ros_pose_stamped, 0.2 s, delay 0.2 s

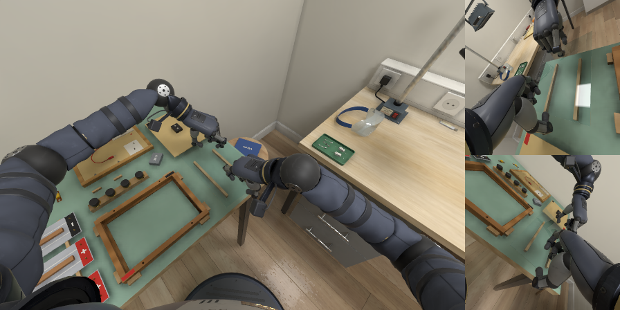R 402 15 46, 7 10 -99, 57 81 12, 28, tips 17 17 107, 16 76 108, 6 44 75, -10 40 66, -21 39 59. L 534 124 46, -1 -12 -99, 9 99 -12, 27, tips 16 -17 107, 16 -75 107, 6 -43 74, -10 -40 66, -21 -39 60. Base. Camera 125 8 539, 62 6 -79, 10 -99 0
right_pose: {position: {x: 0.4017, y: 0.0149, z: 0.0456}, orientation: {x: 0.300, y: 0.952, z: 0.058, w: 0.018}}
right_gripper: {position: 0.0276}
right_thumb: {thumb_x: 0.0165, thumb_y: 0.0170, thumb_z: 0.1074}
right_index: {index_x: 0.0162, index_y: 0.0757, index_z: 0.1080}
right_middle: {middle_x: 0.0063, middle_y: 0.0435, middle_z: 0.0746}
right_ring: {ring_x: -0.0099, ring_y: 0.0400, ring_z: 0.0665}
right_little: {little_x: -0.0210, little_y: 0.0391, little_z: 0.0594}
left_pose: {position: {x: 0.5344, y: 0.1245, z: 0.0461}, orientation: {x: -0.046, y: -0.997, z: 0.058, w: 0.004}}
left_gripper: {position: 0.0269}
left_thumb: {thumb_x: 0.0163, thumb_y: -0.0174, thumb_z: 0.1071}
left_index: {index_x: 0.0163, index_y: -0.0750, index_z: 0.1072}
left_middle: {middle_x: 0.0060, middle_y: -0.0435, middle_z: 0.0742}
left_ring: {ring_x: -0.0100, ring_y: -0.0401, ring_z: 0.0664}
left_little: {little_x: -0.0210, little_y: -0.0392, little_z: 0.0597}
base: {forward: 0.0000, left: 0.0000, turn_left: 0.000}

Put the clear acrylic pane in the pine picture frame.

right_pose: {position: {x: 0.4071, y: -0.0081, z: 0.0510}, orientation: {x: 0.211, y: 0.975, z: 0.061, w: 0.012}}
right_gripper: {position: 0.0120}
right_thumb: {thumb_x: 0.0148, thumb_y: 0.0224, thumb_z: 0.1049}
right_index: {index_x: 0.0162, index_y: 0.0756, index_z: 0.1080}
right_middle: {middle_x: 0.0063, middle_y: 0.0435, middle_z: 0.0747}
right_ring: {ring_x: -0.0100, ring_y: 0.0400, ring_z: 0.0666}
right_little: {little_x: -0.0207, little_y: 0.0391, little_z: 0.0594}
left_pose: {position: {x: 0.5140, y: 0.1189, z: 0.0507}, orientation: {x: 0.046, y: -0.997, z: 0.059, w: -0.002}}
left_gripper: {position: 0.0230}
left_thumb: {thumb_x: 0.0202, thumb_y: -0.0205, thumb_z: 0.1058}
left_index: {index_x: 0.0161, index_y: -0.0751, index_z: 0.1072}
left_middle: {middle_x: 0.0060, middle_y: -0.0435, middle_z: 0.0741}
left_ring: {ring_x: -0.0101, ring_y: -0.0403, ring_z: 0.0666}
left_little: {little_x: -0.0216, little_y: -0.0392, little_z: 0.0593}
